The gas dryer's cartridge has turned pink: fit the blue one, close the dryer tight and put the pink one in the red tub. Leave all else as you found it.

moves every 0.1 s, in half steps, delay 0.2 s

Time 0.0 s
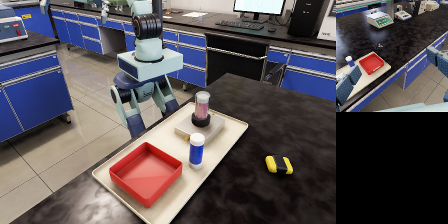C534 R437523408514537408405478477138e442485558

hold
R503504495504498501500
R511512488509494501500
R524528473519488504500
R538544459533480506500
R554552450541476504500
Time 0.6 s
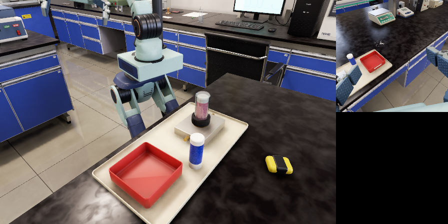C534 R439525406517541411406479472138e443483555

R567558449545474502500
R578558457548478501500e545446358
R587554466548482501500e570456364
R591546481543490505500e594468385
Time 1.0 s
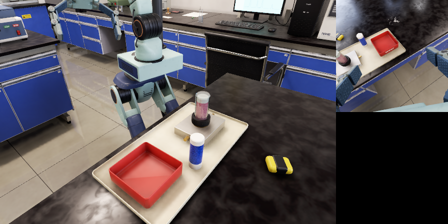C534 R449535397529564429413486452138e448469529

R597540494539498510500e603480415
R599536508535502517500e569492453
R598528517526504523500e533498481
R598522517515508527500
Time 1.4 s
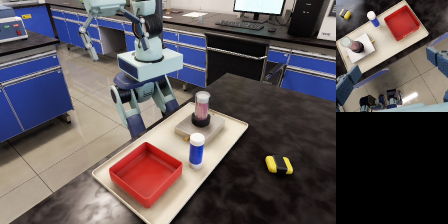C534 R472547393528587460417501444138e467461504

R600520511507510529500
R600526499504512519500
R598532485506516509500
R595540478513516502500
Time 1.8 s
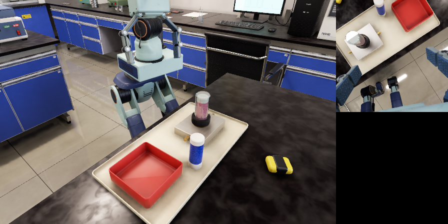C534 R494552395508594468415490448138e474461501

R592548479523514499500
R586552484530510499500
R577552490533506501500
R557540495529504501500
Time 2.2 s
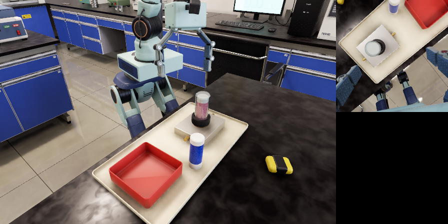C534 R513560392502597478410492457138e496464489

R537526496520502499500
R518512498510500500500
R504504501503500499500
hold
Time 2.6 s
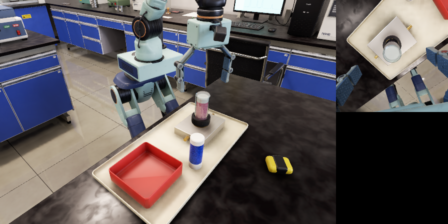C534 R526569391500600499409499460138e512474474

hold
R501502498498500499460
R501508496500502500460
R497518493500506500460
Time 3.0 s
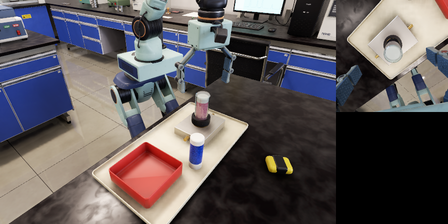C534 R527569391500600500409500460138e513475473

R497538491500506500460
R496556492500506500460
R497570493498504499473
R499572497498502499500
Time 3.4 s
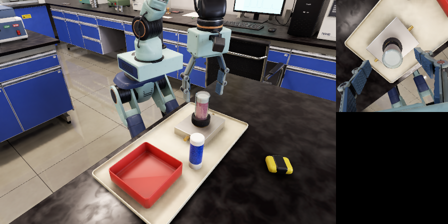C534 R526574389500600500407500462099e514477471

R500562500
R500546500
R500530500
R499522502
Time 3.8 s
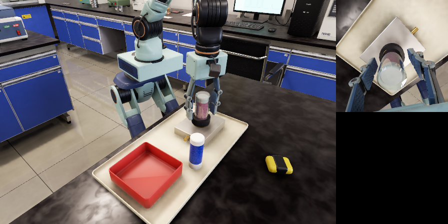C534 R526590388500600500407500464072e518481467

hold
R500502500
hold
R500500500500500500460
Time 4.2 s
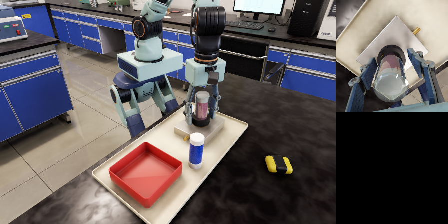C534 R526594389500600500407500464072e519482466

R500500500500500500460
R500500500500500500460
R500500500500500500460
R498500499500500500490
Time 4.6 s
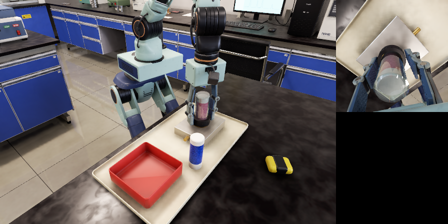C534 R526594389500600500407500464061e519482466

R498500499500500500490
R498500499500500500490
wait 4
R498500499500456500500
R498500499500412500500
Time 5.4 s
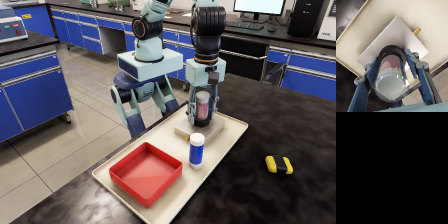C534 R526594389500600500407500464057e519482466

R498498499500394500500
R498498499498394499500
R498498499498396499500
R498498499498396499500
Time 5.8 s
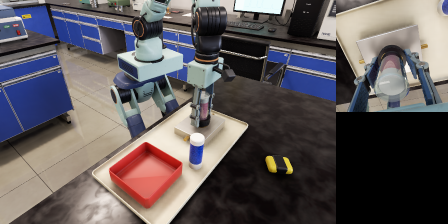C534 R526594389500600500445500416057e515481464

R498498499500396500500
R498498499498396499500
R498498499499398497500
R498498499499396497500
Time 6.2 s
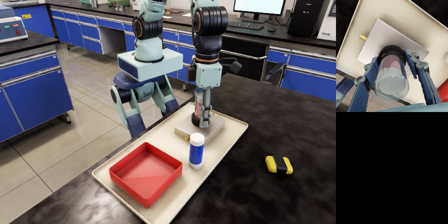C534 R526594389500600500513500401057e509480462

R498498499498396499500
R498498499498396499500
R498498499499396497500
R498498499499396497500
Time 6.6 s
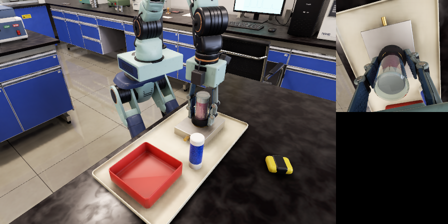C534 R526594389500600500585500448057e504479460

R498496499498398496500
R498496499498398496500
R498496499499396497500
R498496499501394496500
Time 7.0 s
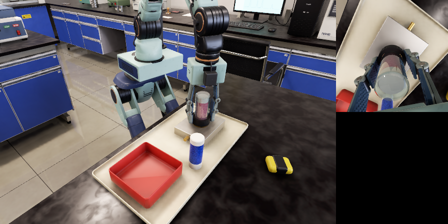C534 R526594389499600500599501515057e499478458

R498496499501396496500
R498496499502396497500
R498496499501396498500
R498496499501398498500
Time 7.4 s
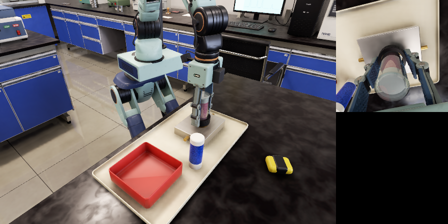C534 R526594389500600499550501587057e493478456

R498496499501396498500
R498496499501396498500
R498496499501396498500
R498494499500396500500
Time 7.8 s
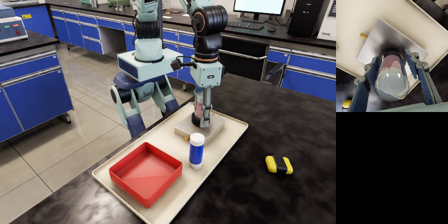C534 R526594389500600499473501596057e488479454

R498494499500396500500
R498494499498396499500
R498494499498396499500
R498494499498394499500e466512486
